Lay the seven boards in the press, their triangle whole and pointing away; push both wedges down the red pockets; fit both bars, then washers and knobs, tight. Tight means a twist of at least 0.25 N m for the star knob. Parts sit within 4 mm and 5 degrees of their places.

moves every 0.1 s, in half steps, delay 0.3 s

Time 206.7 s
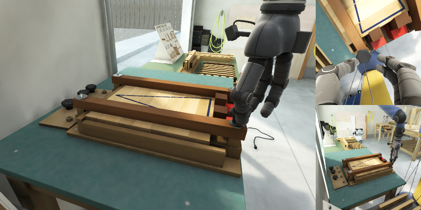C528 R549546331500600500577500564049t500462677i515533678m485533678e562409425

R529498537t500504499
R543496520t500506499
R553498501t500508499
R554498473t500508499
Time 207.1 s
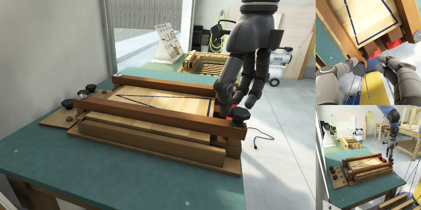C528 R547546341500600499577500563052t500459677i515533678m485533678e570406431

R542498452t500502500
R517500443t500498501e451508468
R492500443t500496501
R468500454t500494502
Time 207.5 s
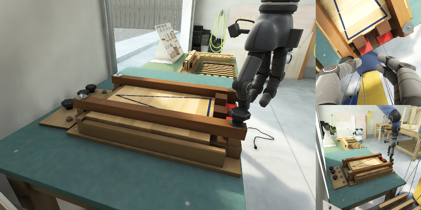C528 R557546341500600499578501562041t500470675i515533678m485533678e575408435

R453500471t500492502
R445500495t500490502
R445500521t500490502
R463500541t500496501
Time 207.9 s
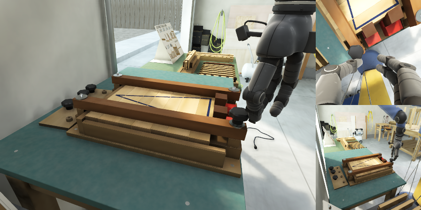C528 R557546331500600500577500563039t500472675i515533678m485533678e563409427

R484498547
R509496545t500502500e550488534
R529496537t500504499
R543498520t500506498
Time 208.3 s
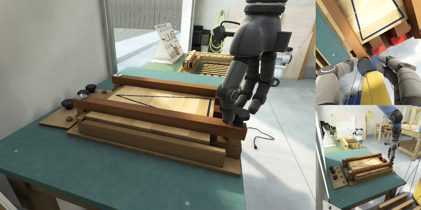C528 R546546334501600500577500564051t500460678i515533678m485533678e565408428

R553498501t500508498
R552498474t500507498
R542498452t500502500
R516498441
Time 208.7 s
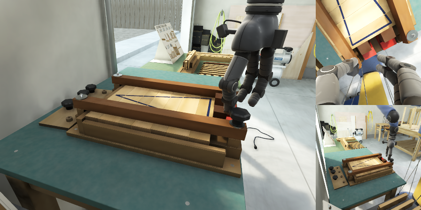C528 R551546344500600500578500562050t500461677i515533678m485533678e574407434

R491500441t500496501e441508459
R470500453t500493502e451500463
R454500470t500491502e468498474
R445500495t500490502
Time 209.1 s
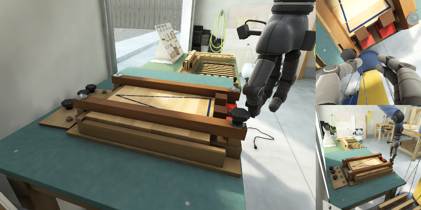C528 R559546337500600499578501563039t500472675i515533678m485533678e570409432

R445500521t500490502
R465500540t500496501
R484498547
R507496546t500502500
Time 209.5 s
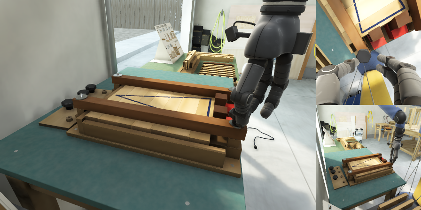C528 R549546331500600500577500564048t500462677i515533678m485533678e561409425

R527496538t500504499e548492531
R544498519t500507499e537498523
R552498499t500508499
R552498474t500508499
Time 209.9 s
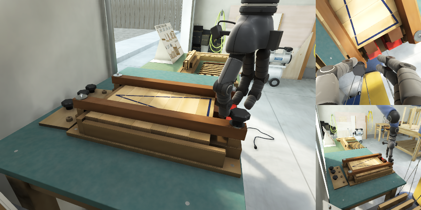C528 R547546341500600499577500563053t500458678i515533678m485533678e570407432

R542498452
R516500441
R493500440t500496501
R471500450t500493501
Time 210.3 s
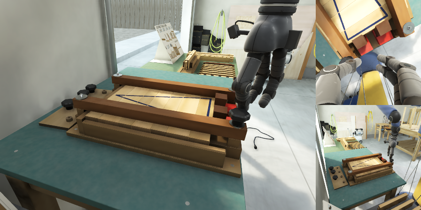C528 R557546341500600499578500562041t500470676i515533678m485533678e575408435

R453500464t500491502e461496469
R441500488t500490502
R439498508502494499500t500492501
R463498511500462500500t500496500
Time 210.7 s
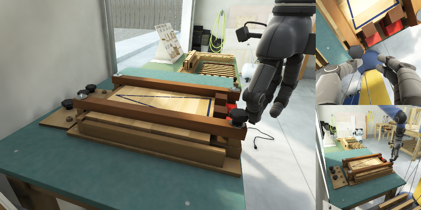C528 R557546331500600500577500563039t500472675i515533678m485533678e563410427

R489498501500426500500t500500499e504492503
R500496496501410502500t500503500e499488498
R501496493501408502500
R502498495500408500500e503492501
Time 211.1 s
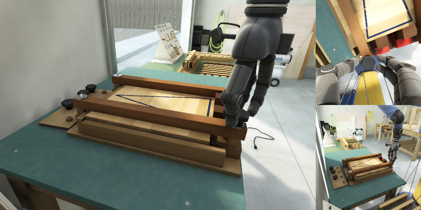C528 R545547331501600500568499573049t500462677i515533678m485533678e561408425

R501498497500406500500t500501500
R499498498500406500500e504490503
R501498497500408500500
R501498497500418500500e503490501
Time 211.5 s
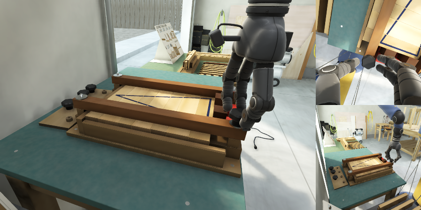C528 R546546331500600500495500600046t500464677i515533678m485533678e559406423

R501498497500450500500
hold
hold
hold
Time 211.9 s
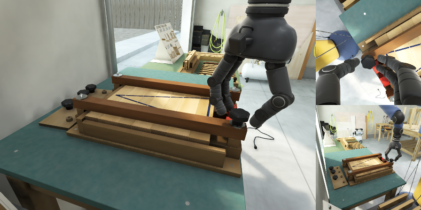C528 R546547331500600500439500579046t500465677i515533678m485533678e558403422

hold
R506498499t500505500i500495500m500495500
R511498499500502500500t500512500i500488500m500488500
R508498498500504500500t500512500i500488500
R504498498500504500500i500493500m500493500
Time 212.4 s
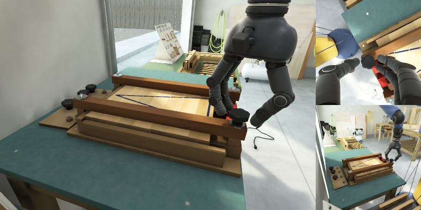C528 R546546331500600500434500575046t500465677i515533678m485533678e558403422

Rt500503498i500496498m500500499
R503500496500508500500t500511494i500490495m500495497
R502500495500538500500t500519491i500483493m500489495
R502498495500572500500t500516493i500485494m500491496e505506504
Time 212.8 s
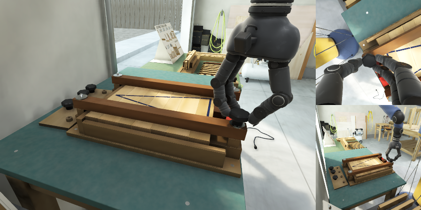C528 R547546331500600500436500577028t500474677i515527679m485523678e559403423

R502496495500586500500t500517493i500483494m500490496
R501496493502588499500i500483495m500491497
R500496496500588500500t500519493i500481494m500489497
R500496496500588500500e510510510
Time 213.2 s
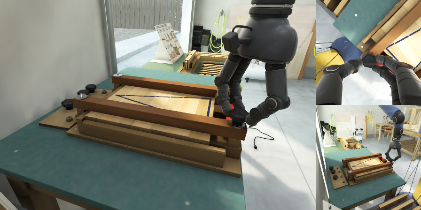C528 R547547331500600500469500595026t500476675i515526677m485521676e559404423

R500496496500588500500
R497496495500584500500e505506504
R498496496500558500500
R500496496500530500500
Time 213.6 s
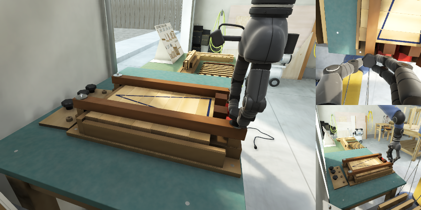C528 R547547330500600500528500596025t500475676i515526677m485520676e559407423

R501496497500512500500t500518493i500484495m500492497
Rt500520492i500482494m500490496
hold
Rm500490497
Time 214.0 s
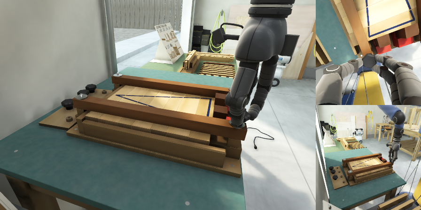C528 R546547330500600500567500574025t500475676i515526677m485520676e559408423

R501496497500506500500
R501496497500536500500
R498496496500566500500e508506507
R496496497500580500500
R496496497500582500500
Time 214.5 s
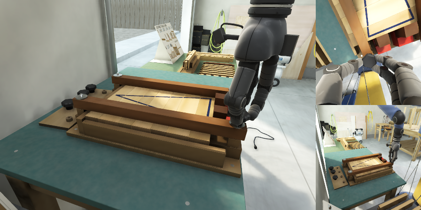C528 R546547330500600500572500570025t500475676i515526677m485520676e559408423

R496496497500582500500e509508509
R497496499500578500500
R499496498500556500500
R499496498500532500500
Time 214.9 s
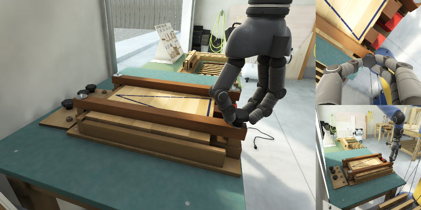C528 R545547330500600500598500518025t500475676i515526677m485520677e560410424

hold
hold
hold
Rt500510497i500491498m500495498
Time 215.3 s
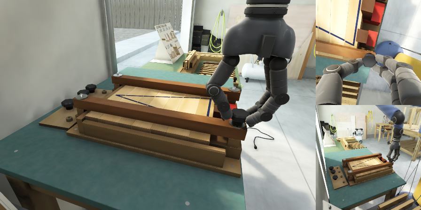C528 R545547330501600499599499483025t500475676i515526678m485520677e561412425

R502496499502502499500t500499500i500499500m500499500
Rt500498500i500501500m500501500
R500494500501502502500t500498500i500503500m500503500
R499488498t500497500i500504500m500504500
R499480498t500494500i500506500m500509500
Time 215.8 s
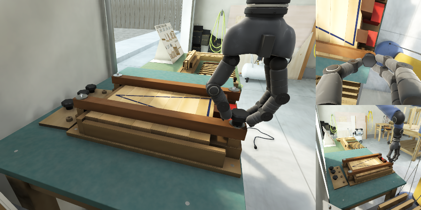C528 R545547330501600500599499484027t500474676i515527678m485521677e560412425

R494472501t500494500m500510501
R484468504i500502500m500507501e514470509
R465470512e513466507
R446474522i500499500
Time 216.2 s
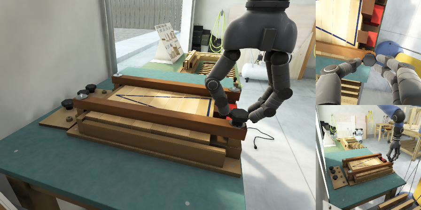C528 R544544330500600500599500483039t500468676i515532678m485528677e561410425

R427484533
R408496540
R395504545500502500500e503498501
R388510549e496500497
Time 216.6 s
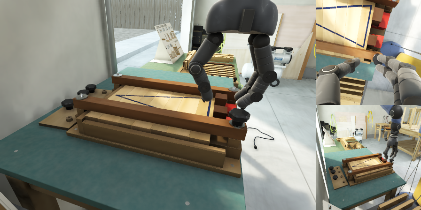C528 R535538334500600500599500483045t500466676i515533678m485532678e563403426

R384510551e488506491
R386508550e485506490
R387510552e481510485
R387510552502502504500e472514479
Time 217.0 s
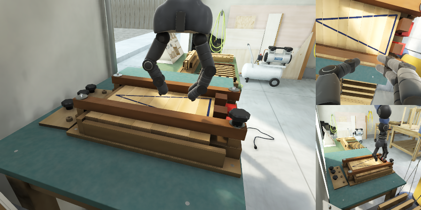C528 R511540345501600500598499482045t500466676i515533678m485532678e563402425

R386510550e468512474
R386510550
R386512550
R387512552
